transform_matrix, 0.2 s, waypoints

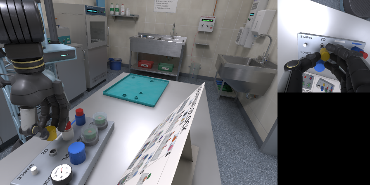R 771 -224 140, -3 5 -100, -55 83 6, 24, tips 0 -20 175, 30 14 175, 0 27 178, -30 13 175. Base. Camera 1180 -348 439, -55 72 -43, 78 63 6
matrix: -0.834 -0.550 -0.033 0.771 -0.551 0.833 0.047 -0.224 0.001 0.058 -0.998 0.140; gripper: 0.024; thumb: 0.000 -0.020 0.175; index: 0.030 0.014 0.175; middle: 0.000 0.027 0.178; ring: -0.030 0.013 0.175
base: 0.000 0.000 0.000

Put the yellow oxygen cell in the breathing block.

matrix: -0.819 -0.573 -0.028 0.774 -0.574 0.818 0.042 -0.229 -0.001 0.051 -0.999 0.112; gripper: 0.009; thumb: 0.000 -0.010 0.171; middle: 0.000 0.010 0.173
